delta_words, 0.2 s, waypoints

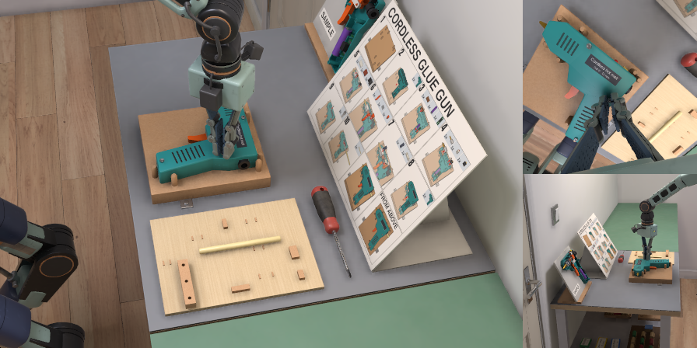R -42 977 970, 1 100 0, 91 -1 -41, 7. Base. Camera 1880, 2 73 68, 100 -3 0

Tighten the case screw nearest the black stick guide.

R cw 28 close 7 B500500500
